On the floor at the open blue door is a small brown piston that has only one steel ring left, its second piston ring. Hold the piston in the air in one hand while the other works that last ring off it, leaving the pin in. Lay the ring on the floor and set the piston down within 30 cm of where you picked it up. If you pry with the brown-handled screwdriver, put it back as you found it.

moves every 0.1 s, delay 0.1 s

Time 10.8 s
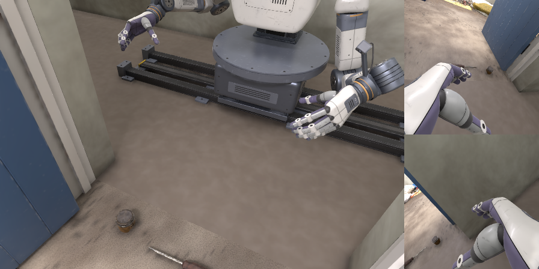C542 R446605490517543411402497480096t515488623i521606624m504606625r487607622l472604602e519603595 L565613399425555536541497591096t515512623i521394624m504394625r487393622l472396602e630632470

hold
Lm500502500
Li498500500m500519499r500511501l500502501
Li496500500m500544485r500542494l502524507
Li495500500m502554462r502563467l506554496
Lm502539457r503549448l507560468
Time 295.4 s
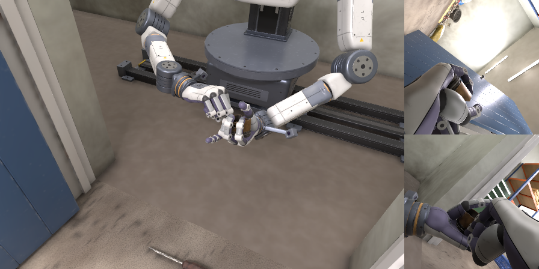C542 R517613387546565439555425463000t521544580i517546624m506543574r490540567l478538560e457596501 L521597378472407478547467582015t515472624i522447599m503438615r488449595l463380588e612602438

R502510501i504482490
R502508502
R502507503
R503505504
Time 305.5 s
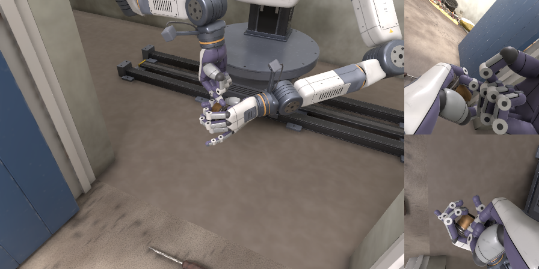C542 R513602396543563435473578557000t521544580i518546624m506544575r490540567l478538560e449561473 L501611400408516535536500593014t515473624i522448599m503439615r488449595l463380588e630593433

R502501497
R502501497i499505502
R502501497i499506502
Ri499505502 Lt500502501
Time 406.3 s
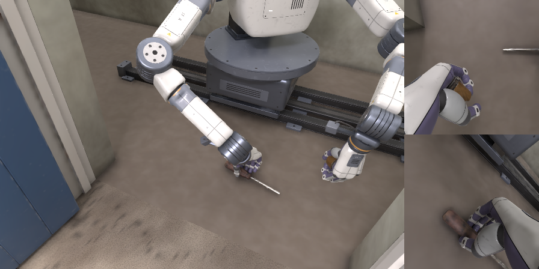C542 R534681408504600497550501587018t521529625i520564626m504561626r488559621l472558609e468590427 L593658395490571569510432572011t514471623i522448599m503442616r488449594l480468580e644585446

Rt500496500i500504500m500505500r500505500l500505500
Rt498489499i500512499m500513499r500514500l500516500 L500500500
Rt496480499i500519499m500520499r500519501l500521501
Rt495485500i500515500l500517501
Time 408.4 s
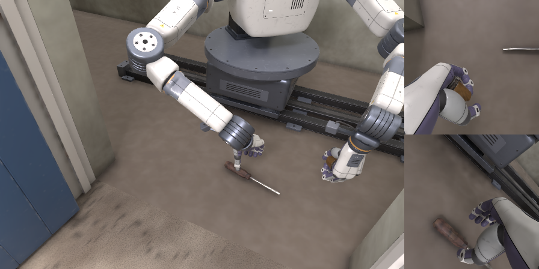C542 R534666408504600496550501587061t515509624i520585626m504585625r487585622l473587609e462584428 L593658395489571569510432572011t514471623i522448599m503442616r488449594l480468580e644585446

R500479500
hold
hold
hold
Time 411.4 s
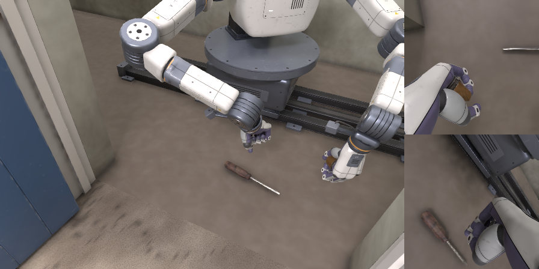C542 R539654406513598482536512592000t521544580i518546624m506543574r490540566l478539560e461579427 L593658395490571569510432572011t514471623i522448599m503442616r488449594l480468580e644585446

R515494496487488494500
R515495496487487494500i500502501
R514495496486487494500
R514495495486488495500
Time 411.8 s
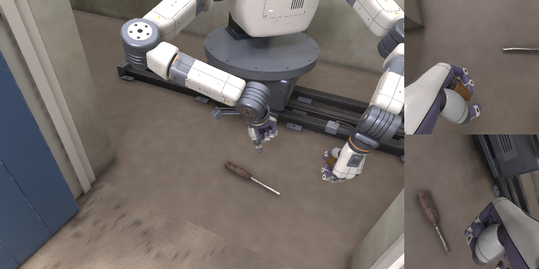C542 R546652404525591468521527594000t521544580i518546624m506543574r490540566l478539560e461578426 L593658395490571569510432572011t514471623i522448599m503442616r488449594l480468580e644585446

R514495495487488495500e502496497
R515495495487488494500
R515495495487488494500
R514495495487488495500
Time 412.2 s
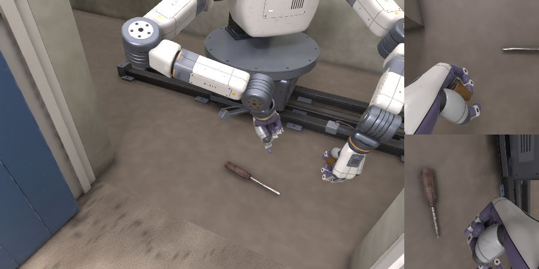C542 R553650401539581457508544590000t521544580i518548625m506543574r490540566l478539560e462577426 L593658395490571569510432572011t514471623i522448599m503442616r488449594l480468580e644585446

R514496495487488495500
R514496495487488494500
R514496495487488494500
R514495495487488495500
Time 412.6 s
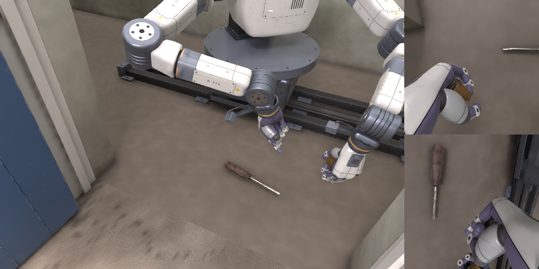C542 R559647399553569451497560580000t521544580i518548625m506543574r490540566l478539560e462578425 L593658395490571569510432572011t514471623i522448599m503442616r488449594l480468580e644585446

R514496495487488495500
R514496494487488495500
R514496494487487494500
R518496492487488494500
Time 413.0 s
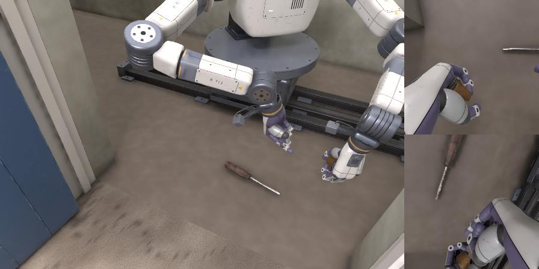C542 R565645397565557449490572569000t521544580i518548625m506543574r490540566l478539560e463579425 L593658395490571569510432572011t514471623i522448599m503442616r488449594l480468580e644585446

R522498489488489495500
R528500485491492497500
R533503482
R532504482499499499500
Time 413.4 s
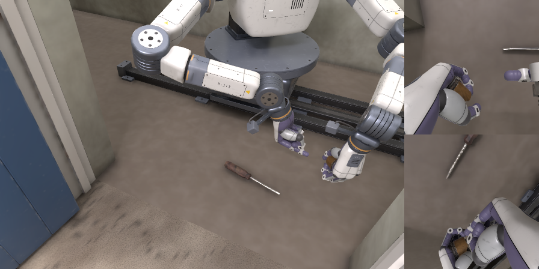C542 R576644392577543453486583553000t521544580i518548625m506543574r490540566l478539560e468581423 L593658395490571569510432572011t514471623i522448599m503442616r488449594l480468580e644585446

R527503484
R520502487
R513501491
R507501495
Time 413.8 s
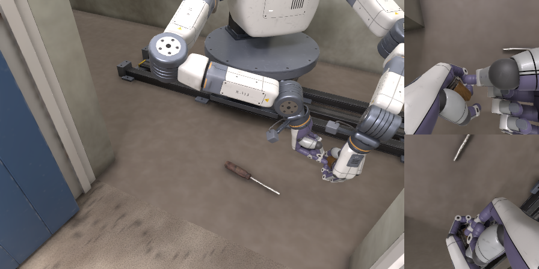C542 R587645386577543453486584553000t521544580i518548625m506543574r490540566l478539560e479584418 L593658395490571569510432572011t514471623i522448599m503442616r488449594l480468580e644585446

hold
hold
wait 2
R502501500
R503502500
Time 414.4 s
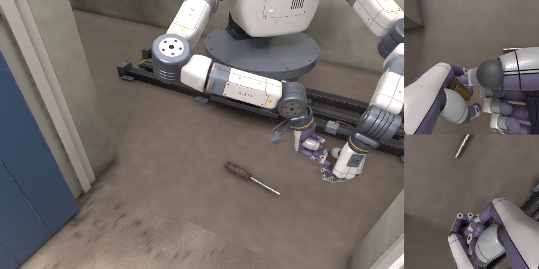C542 R588645385577543453486584553000t521544580i518548625m506543574r490540566l478539560e481584417 L593658395490571569510432572011t514471623i522448599m503442616r488449594l480468580e644585446

R504502500
R503501499i499501500
hold
R502499498
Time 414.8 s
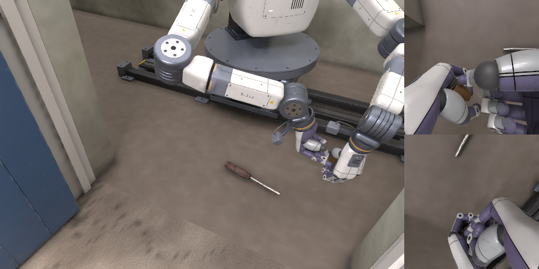C542 R589646385577543453486584553000t521544580i517546624m506543574r490540566l478539560e482585417 L594659395489571569510432572011t514471623i522448599m503442616r488449594l480468580e645585446

R502499497
R502499496
R502499497i499503501
R502499497
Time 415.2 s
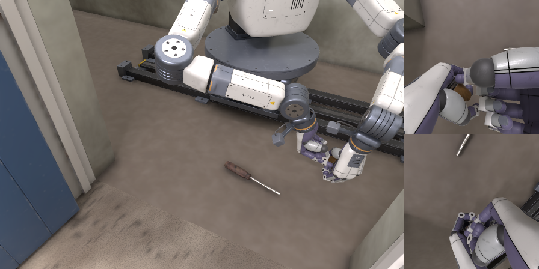C542 R589646384577543453486584553000t521544580i518546624m506543574r490540566l478539560e482585417 L594658395489571569510432572011t514471623i522448599m503442616r488449594l480468580e645585446

R502499497i499504501
hold
R501499499
Ri499504501
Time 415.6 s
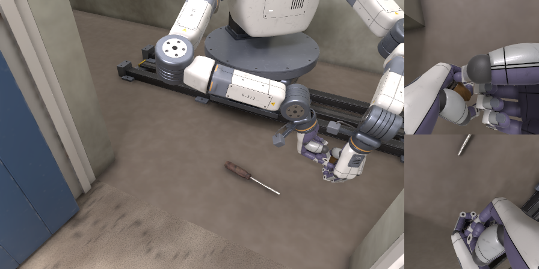C542 R589646383577543453486584553000t521544580i517547624m506543574r490540566l478539560e483585417 L594659395489571569510432572011t514471623i522448599m503442616r488449594l480468580e645585446

Ri499505501
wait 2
R502499499i499506502
R502499498
R502499498i499505501
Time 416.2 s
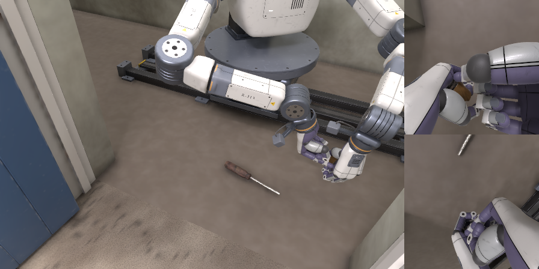C542 R589646383577543453486584553000t521544580i517548625m506543574r490540566l478539560e483585417 L594659395489571569510432572011t514471623i522448599m503442616r488449594l480468580e645585446

R502500498i499503501
hold
Ri499504501
Ri499502500
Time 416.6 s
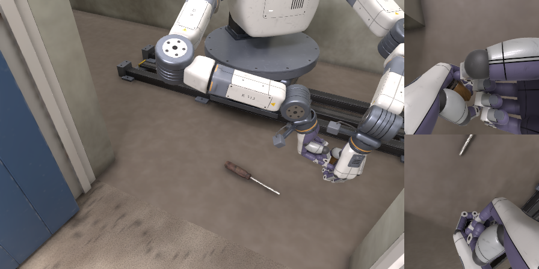C542 R589646382577543453486584553000t521544580i517551625m506543574r490540566l478539560e483585416 L594659395489571569510431572011t514471623i522448599m503442616r488449594l480468580e645585446

hold
hold
R498498500i500499500
R493497501
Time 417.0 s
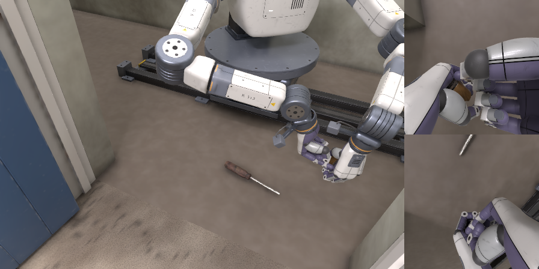C542 R589646382577543453486584553000t521544580i517551625m506543574r490540566l478539560e483585416 L594659395489571569510431572011t514471623i522448599m503442616r488449594l480468580e645585446

R484496505i500498500e485493504
R476496509i501496499
R473495512i500497499
R473495513
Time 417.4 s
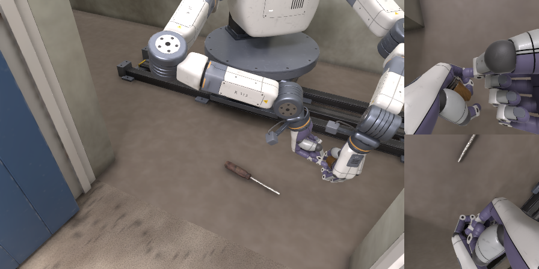C542 R583644384577543453486584553000t521544580i517550625m506543574r490540566l478539560e477582418 L593658395489571569510432572011t514471623i522448599m503442616r488449594l480468580e644585446

R478496511
R484497508
R492499504
hold
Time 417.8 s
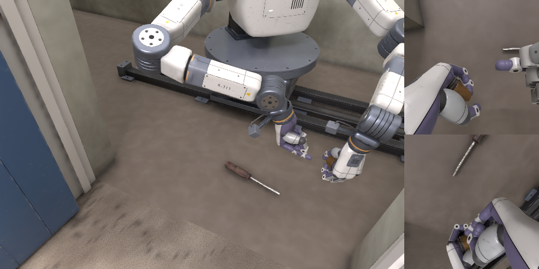C542 R574643388577543453486584553000t521544580i517548624m506543574r490540566l478539560e468580422 L593658395490571569510432572011t514471623i522448599m503442616r488449594l480468580e644585446

hold
R500500500
hold
R498501501501502501500
R495502503504504502500
R491504506507507503500
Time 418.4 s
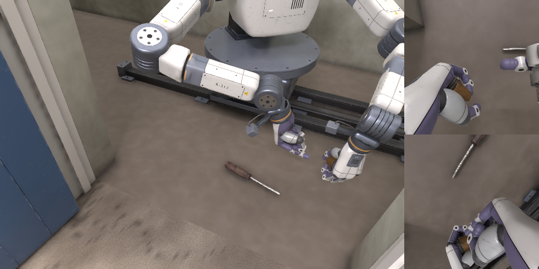C542 R573643389576543452486583554000t521544580i517548624m506543574r490540566l478539560e467580423 L593658395490571569510432572011t514471623i522448599m503442616r488449594l480468580e644585446

R488505507509510503500
R486506508511512504500
R485507509513512504500
R485507509513513505500
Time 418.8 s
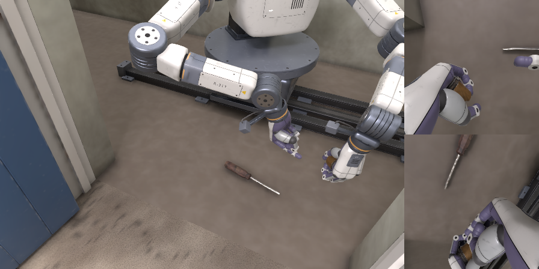C542 R568645391568553449490576565000t521544580i517548624m506543574r490540566l478539560e466580424 L593658395490571569510432572011t514471623i522448599m503442616r488449594l480468580e644585446

R484507509513514505500
R485507509513513505500
R484508509513513505500
R484508508513513504500
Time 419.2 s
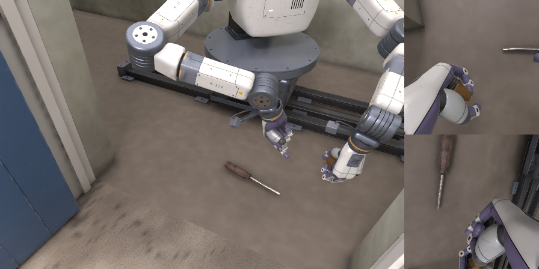C542 R561648395554567448499562579000t521544580i517548624m506543574r490540566l478539560e464580425 L593658395490571569510432572011t514471623i522448599m503442616r488449594l480468580e644585446

R484507508513514504500
R484507508513513505500
R484507509513513505500
R484508508513513505500
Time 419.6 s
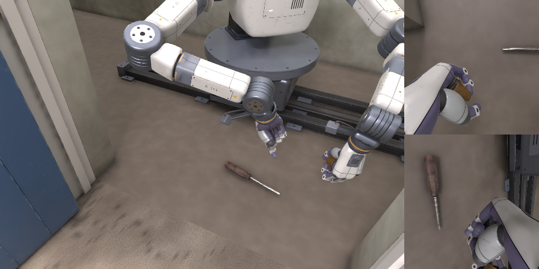C542 R554652399539579453511546588000t521544580i517548624m506543574r490540566l478539560e463580426 L593658395490571569510432572011t514471623i522448599m503442616r488449594l480468580e644585446

R485508508513513505500e497498501
R485508508513513505500
R484508508513513505500
R484508507513514504500
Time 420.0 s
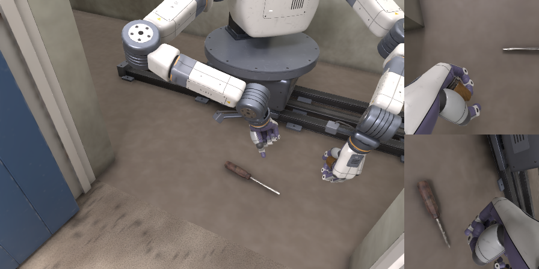C542 R547656402525589463526531592000t521544580i517548624m506543574r490540566l478539560e461579427 L593659395490571569510432572011t514471623i522448599m503442616r488449594l480468580e644585446

R484508507513514504500
R484508507512513505500
R484508507513513505500
R484508507513513505500
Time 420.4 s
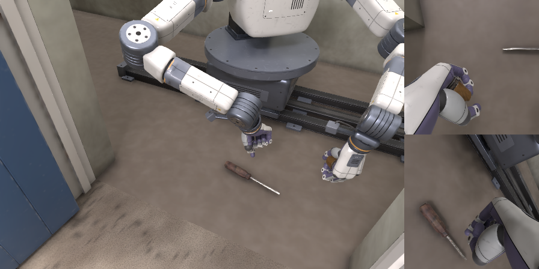C542 R540659406513596476542517589000t521544580i517548624m506543574r490540566l478539560e459580429 L593658395490571569510432572011t514471623i522448599m503442616r488449594l480468580e644585446

R484508507512512504500
R486507506511511504500
R488507505509510504500
R491505504507508503500
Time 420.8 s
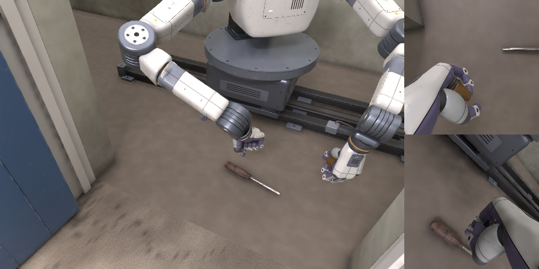C542 R533663409504600492556505582000t521544580i517548624m506543574r490540566l478539560e458581430 L593658395490571569510432572011t514471623i522448599m503442616r488449594l480468580e644585446

R493504503505505502500
R496502502503503501500
R498501501
hold
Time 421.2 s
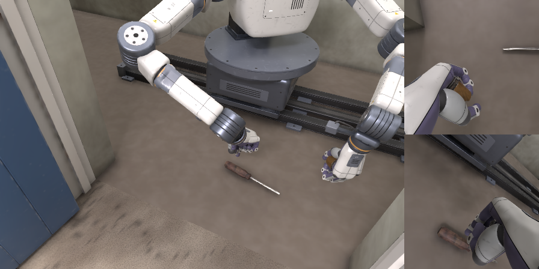C542 R530664411500600499563501578000t521544580i517548624m506543574r490540566l478539560e457582431 L593658395490571569510432572011t514471623i522448599m503442616r488449594l480468580e644585446

hold
hold
Rt500500508i499509502m500500504
Rt498491529i499528505m499501520r499499513l500498505
Rt495467542i501540503m498529543r498508537l500500526
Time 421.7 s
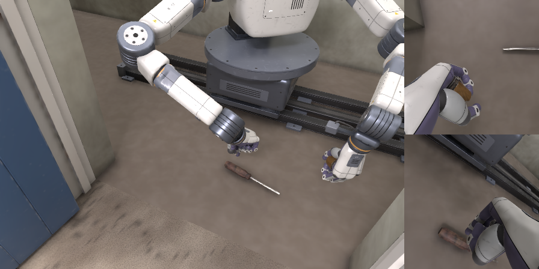C542 R529664411500600500563500577000t521544585i516553626m506543577r490540567l478539560e457582431 L593658395490571569510432572011t514471623i522448599m503442616r488449594l480468580e644585446

Rt495449533i502541499m498555544r497544553l497525546
Rt497456514i502531495m499552526r498561540l493560537
Rt499474500i502518496m500531506r499550515l494562513
Rt499490498i503508498m500516500l499535496
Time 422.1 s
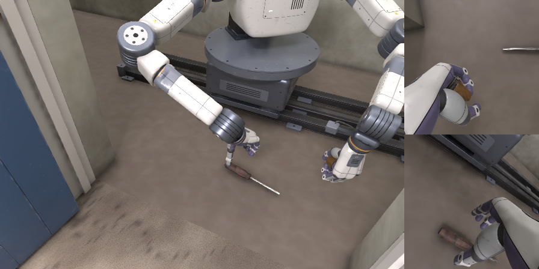C542 R530664411500600500563500577089t516494625i518601625m504595626r487589624l473580610e457582431 L593658395490571569510432572011t514471623i522448599m503442616r488449594l480468580e644585446

Rr500512498l501512495
Rl501504498
R500501500t500506501i500495501m500494499r500496499l500488504
R500503500t500516501i500488501m500488499r500489499l500494503
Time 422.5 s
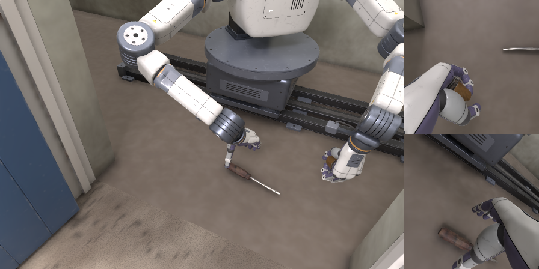C542 R530664411500600500563500577096t515488623i521606624m504606626r487605622l473602604e457582431 L593658395490571569510432572011t514471623i522448599m503442616r488449594l480468580e644585446

R500507500501500500500t500515501i500486501m500488500r500489499l500495503
R501511499t500511500i500488500m500487500r500488500l500490502
R501514499500499500500t500511500i500489500m500487501r500487500e506504497
R501515499t500505500i500490500m500489500r500489500e507504496
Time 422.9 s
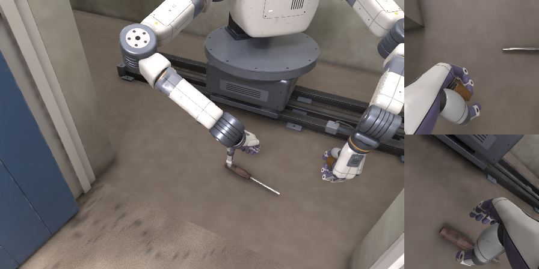C542 R530668411500600501563500577068t515506625i521589625m504589625r487589621l473587609e458583431 L593658395490571569510432572011t514471623i522448599m503442616r488449594l480468580e644585446

R501515499500499500500t500504500i500496500m500495500r500495500l500498500
R501516499t500499500m500499500r500498500
R501515499500499500500t500507500i500498500m500499500
R501514499t500503500
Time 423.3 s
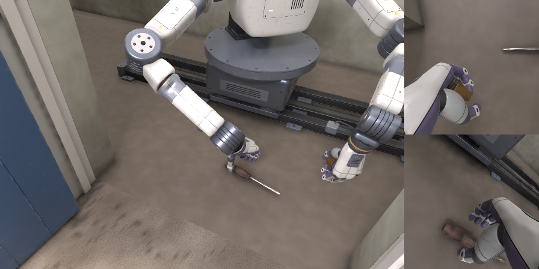C542 R530674410500600501562500578057t515510625i521582625m504582625r487581621l472583609e461586430 L593658395490571569510432572011t514471623i522448599m503442616r488449594l480468580e644585446

R501512499t500507500i500496500m500497500
R501509499t500499500i500499500m500499500
R501507500
R500504500500499500500
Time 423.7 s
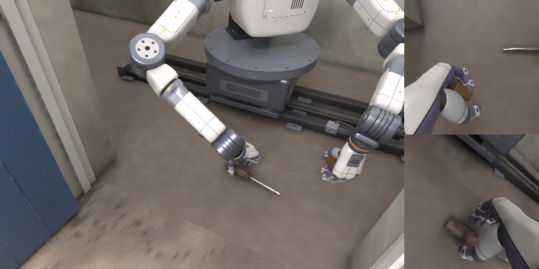C542 R531679410500600501562500579049t515515625i521579626m504580625r487581621l472583609e463589429 L593658395490571569510432572011t514471623i522448599m503442616r488449594l480468580e644585446

hold
R500499500500500500500
R500499500
hold
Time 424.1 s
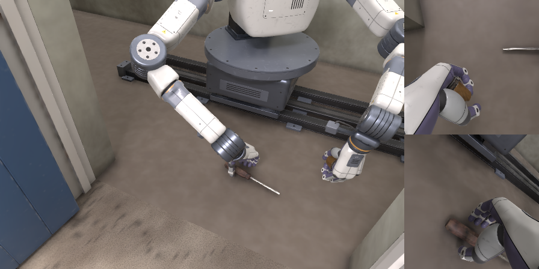C542 R531679410500600501561500579051t515513625i521580626m504580625r487581621l472583609e464589429 L593658395490571569510432572011t514471623i522448599m503442616r488449594l480468580e644585446

R500501500
R499502500
R499503500499500500500
R500504500
R500504500
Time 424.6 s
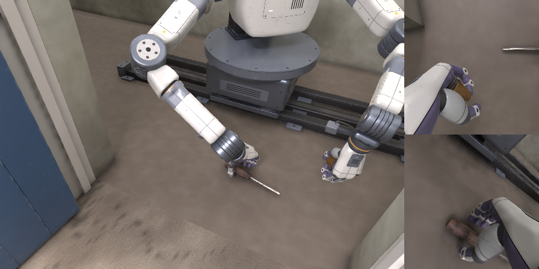C542 R530680410500600500561500579051t515513625i521580626m504580625r487581621l472583609e464590429 L593658395490571569510432572011t514471623i522448599m503442616r488449594l480468580e644585446

R500503500
R500503500
R500504500
hold
